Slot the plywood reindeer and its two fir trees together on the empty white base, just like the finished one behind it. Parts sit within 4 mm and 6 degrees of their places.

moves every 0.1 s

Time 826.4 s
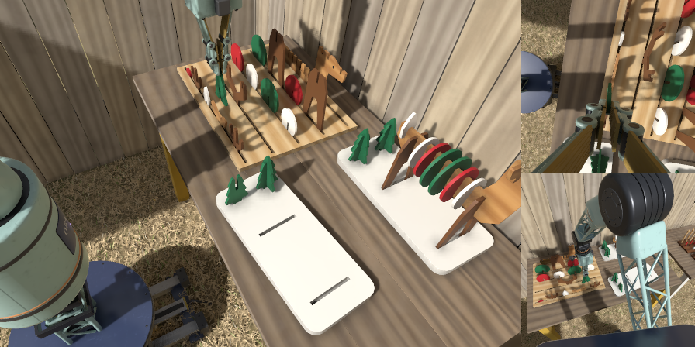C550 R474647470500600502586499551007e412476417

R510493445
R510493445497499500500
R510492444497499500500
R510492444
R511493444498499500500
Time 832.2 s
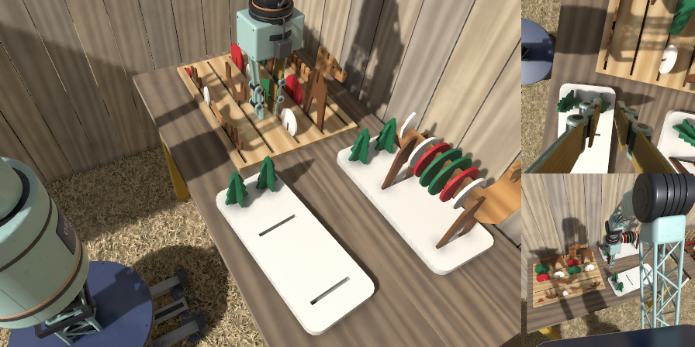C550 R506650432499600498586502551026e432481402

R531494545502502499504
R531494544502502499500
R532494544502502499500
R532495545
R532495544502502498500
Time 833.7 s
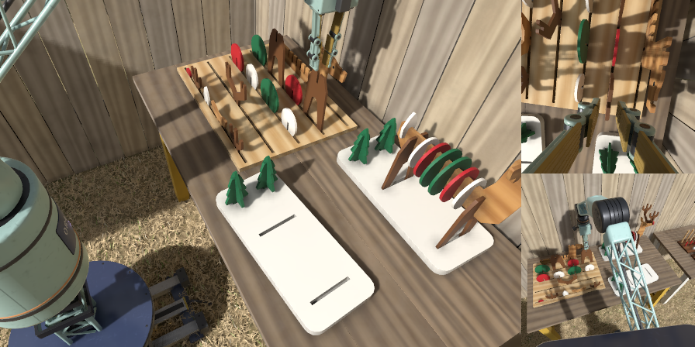C550 R547655490499600499589502545030e459516435

R500506500
hold
hold
hold
R500505500
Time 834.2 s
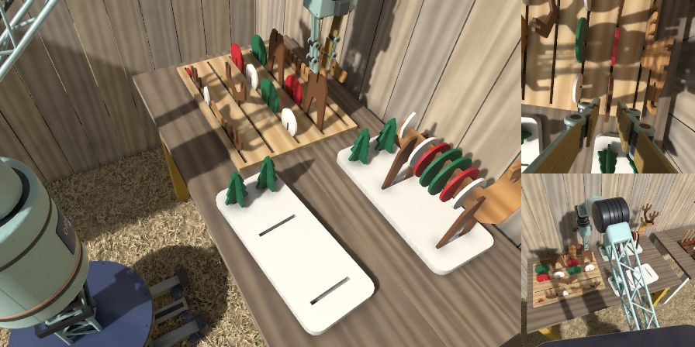C550 R547656490500600500589500545030e459516435

R500511501
R501519501
R500525500
R500532500
R500534500
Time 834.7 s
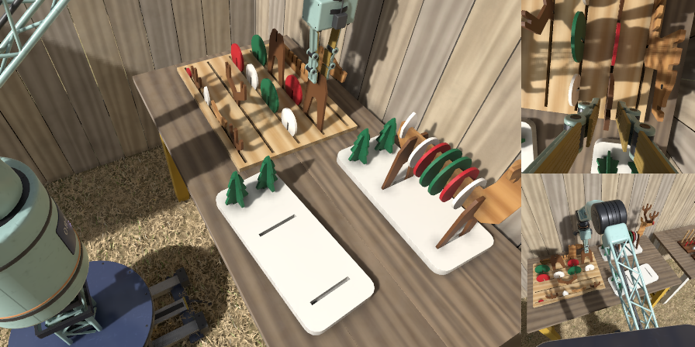C550 R547667491500600500589500545030e462521437

R500532500
R500526500
R500518500
R500511500
R500505500
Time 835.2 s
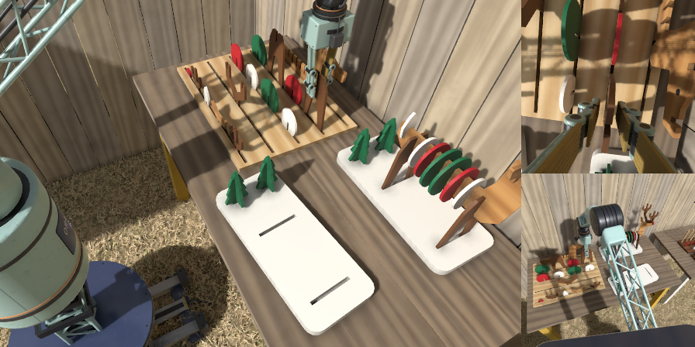C550 R547679491500600500589500545030e465527439

R500501500
hold
R500500500500500500470
hold
hold
hold
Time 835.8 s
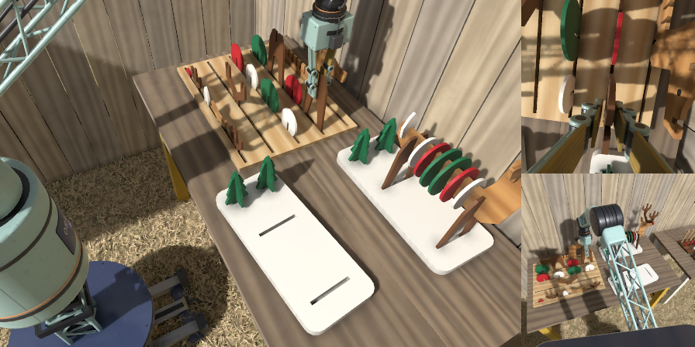C550 R547679491500600500589500545013e465527439

hold
hold
hold
hold
R500497500
R500492500
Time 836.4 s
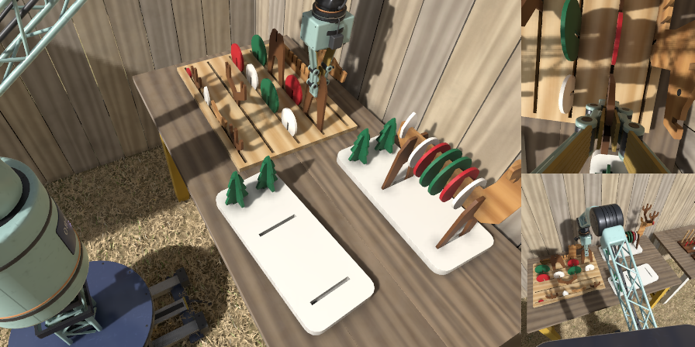C550 R547679491500600500589500545007e465527439

R500487500
R500485500
R500486500
R500489500
R500493500
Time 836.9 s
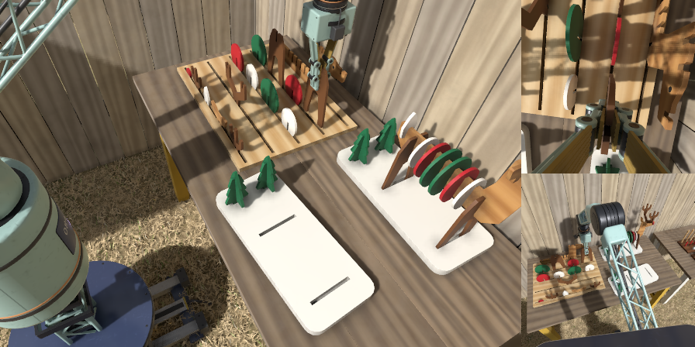C550 R547672491500600500589500545007e463523438

hold
hold
hold
R500492499
R500483498
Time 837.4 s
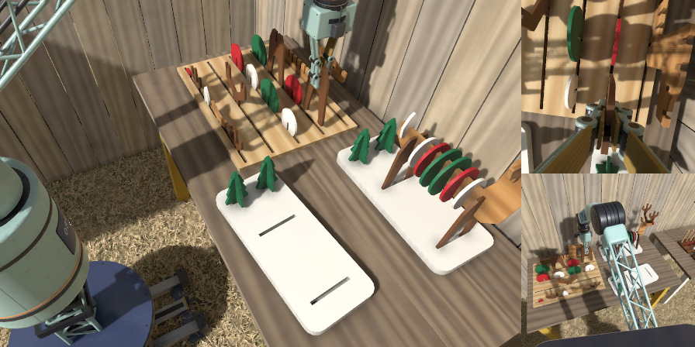C550 R547670490500600500589500545007e463523438

R499475492
R500474484500502500500
R500474471500505500500
R499476460500509501500
R498483452500512501500
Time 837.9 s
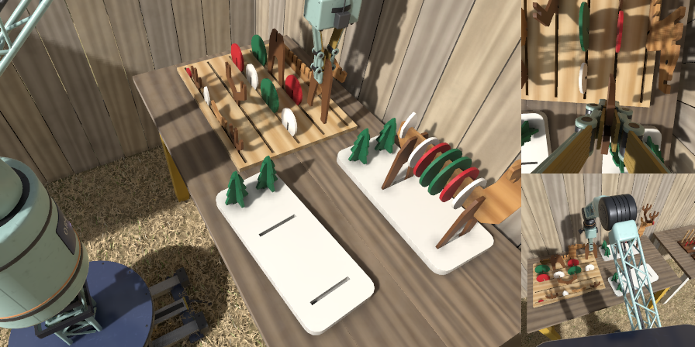C550 R547658479501600500592499539007e458512429

R498489447500514501500
R498495445499515501500
R498498444499515501500
R498500444498516501500
R499500444498517501500
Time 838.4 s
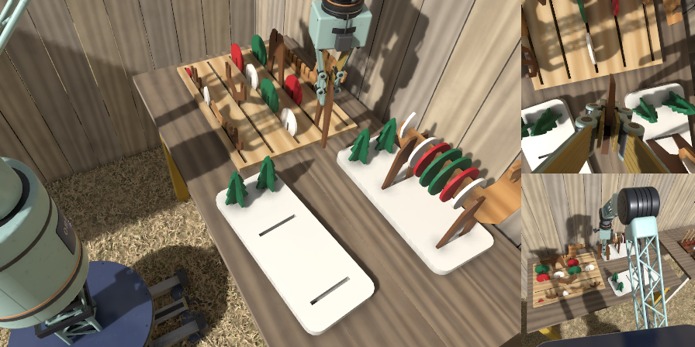C550 R546655448501600501600499509007e457502412

R498500445498517501500
R498501445499517501500
R498501445499518501500
R499501445498518501500
R499501445498518501500
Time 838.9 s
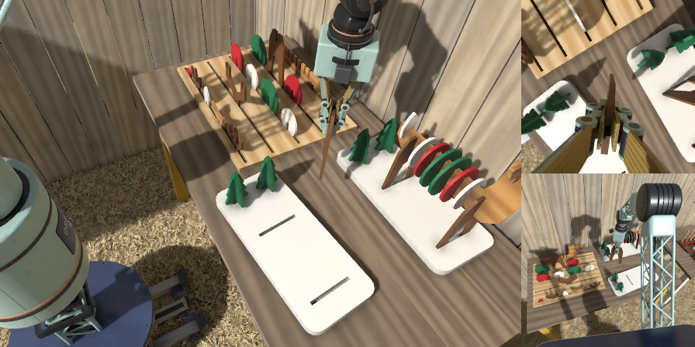C550 R545656422500600502598501480007e457498396

R498500445498518500500
R498500445499518500500
R498501445499518500500
R499502445498517501500
R499501445498517501500
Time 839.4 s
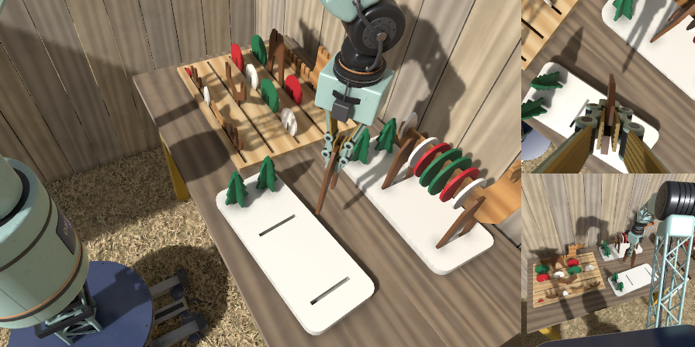C550 R545656390500600501584501446007e456495380

R499500445498517500500
R498501445499516500500
R498502445499516500500
R498503445499515501500
R498506446498514501500
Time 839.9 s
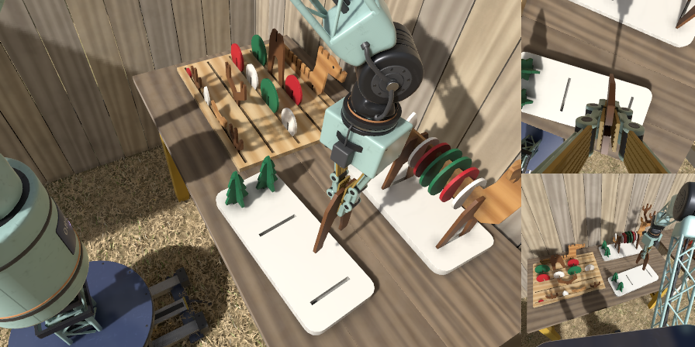C550 R544657360499600502565502424007e456494364

R499510447498513500500
R499516453498510500500
R499521461498506500500
R499525473
R500524485
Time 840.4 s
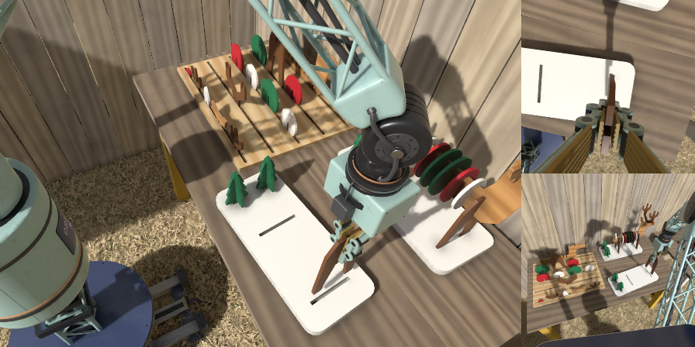C550 R544667340499600501555502416007e461499352

R500520494
R500514499
R500507501
R500504501
R500503500
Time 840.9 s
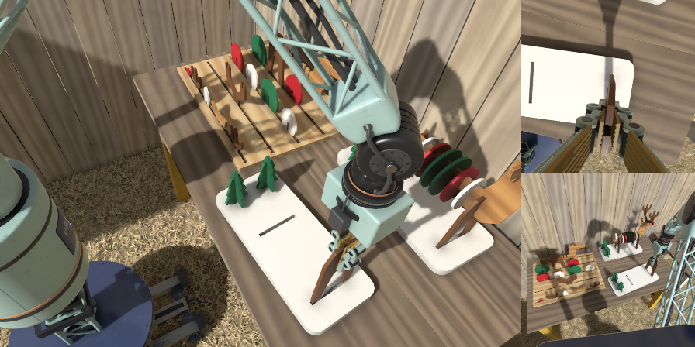C550 R544673339499600500555500417007e464502351

R500503500
hold
R500501500
hold
hold
R500502500
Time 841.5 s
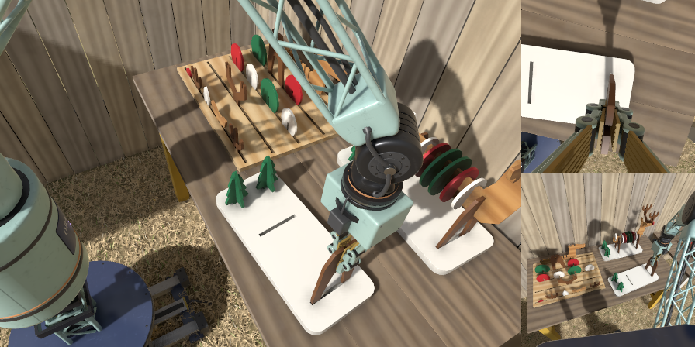C550 R544674339499600500555500417007e465503351

R500503500
R500504500
R500504500
hold
hold
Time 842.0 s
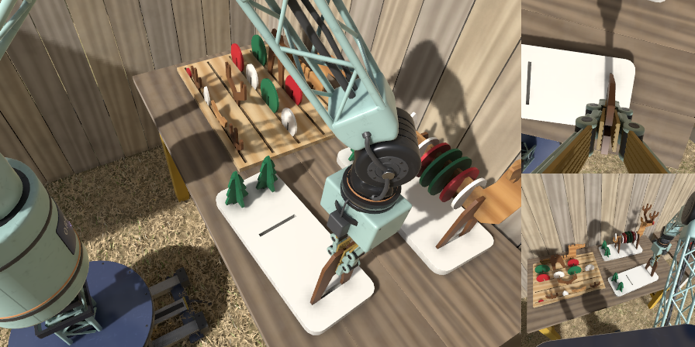C550 R544676339499600500555500417007e466504351

hold
hold
R500503500
R500506500
R500508500
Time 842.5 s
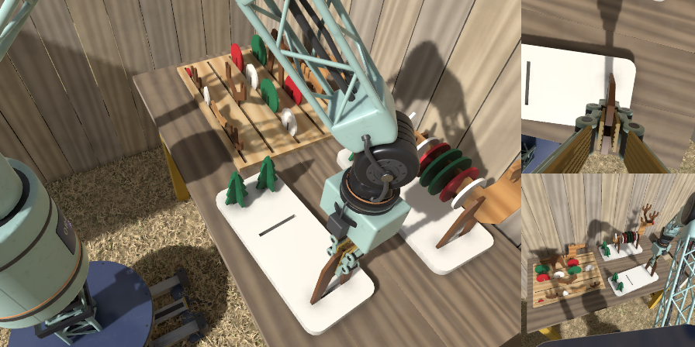C550 R544677339499600500555500417007e466504351

R500507500
R500506500
R500504500
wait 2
R500501500500500500510
R500501500500500500507
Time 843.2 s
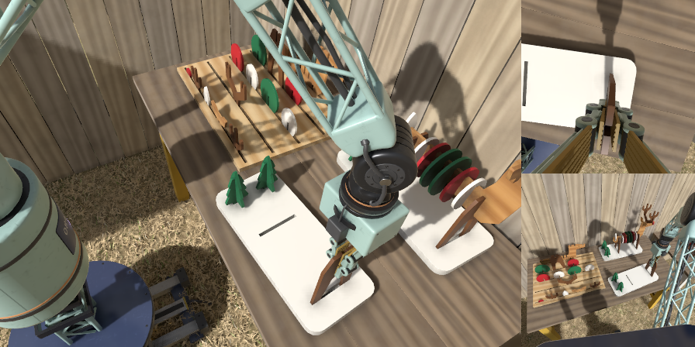C550 R544679339499600500555500417007e468506350

hold
hold
hold
hold
hold
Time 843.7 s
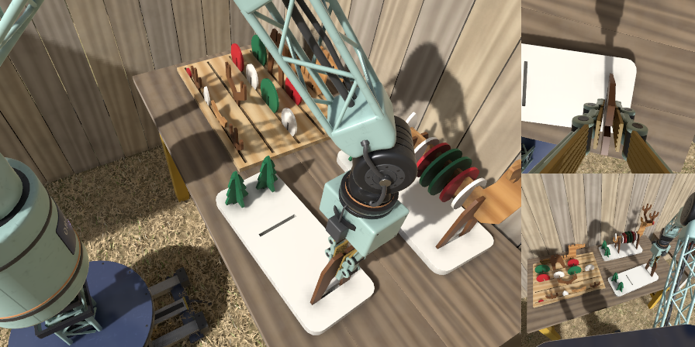C550 R544679339499600500555500417015e468506350

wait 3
R500495500500500500513
R500488500
R500479500
R500473500
R500467500
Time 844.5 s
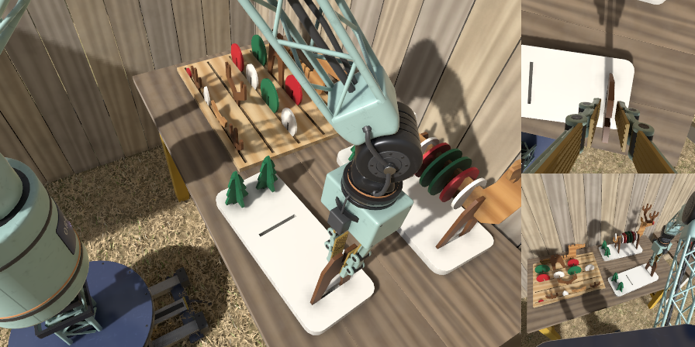C550 R544672339500600500555500417028e463502351

R500465500
R501468500
R500474501
R500475502
R499472506
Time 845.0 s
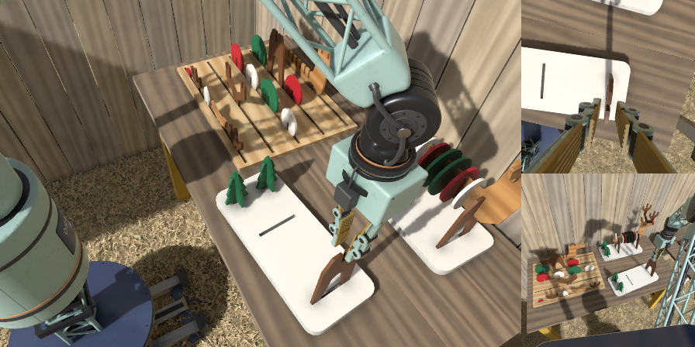C550 R544656339500600500555500417028e455494352

R499470516500499500500
R497471527500497501500
R495476540500494501500
R494482549500492501500
R493489555500490500500
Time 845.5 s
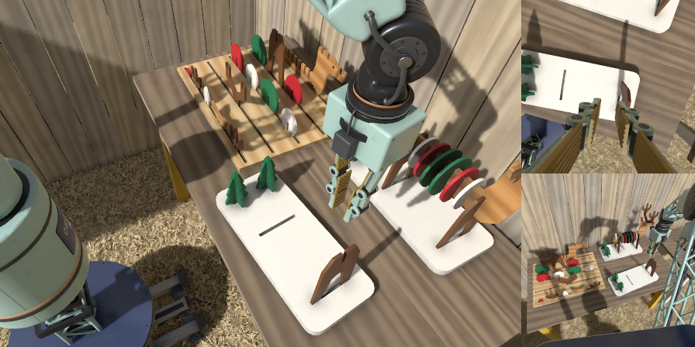C550 R542643353500600500560500420028e447487362

R494493556501489500500
R494497557501489501500
R494500557501489501500
R493501558501489501500
R493500558502488500500
